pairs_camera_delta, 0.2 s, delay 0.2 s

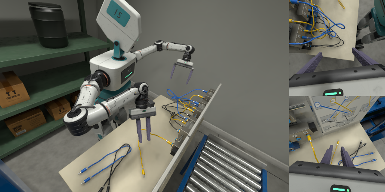R 1 220 676, 7 99 13, -93 11 -36, 34. L 291 -132 1115, -28 93 22, -91 -33 23, 128. Base. Camera 764, 14 -80 -59

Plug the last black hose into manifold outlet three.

R: position x=-30 y=+83 z=-39 rotation rx=-5.5 ry=+19.9 rz=+14.9 | L: position x=+0 y=+0 z=+0 rotation rx=+0.1 ry=+0.0 rz=+0.0 | base forward=+0 left=+0 turn_left=+0.0
